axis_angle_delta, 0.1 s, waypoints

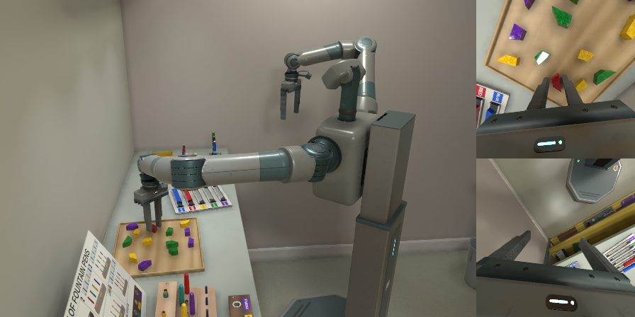R 469 -358 304, 0 0 -100, 0 100 0, 128. L 608 471 29, 0 1 -100, 8 100 1, 36. Base. Camera -452 1459 886, 52 -77 -38, -83 -56 0

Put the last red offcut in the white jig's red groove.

right position: 0.0 0.0 0.0; rotation: 0.41 -0.91 -0.04 0.1
left position: 0.0 0.0 0.1; gripper: 0.0
base: 0.0 0.0 0.0
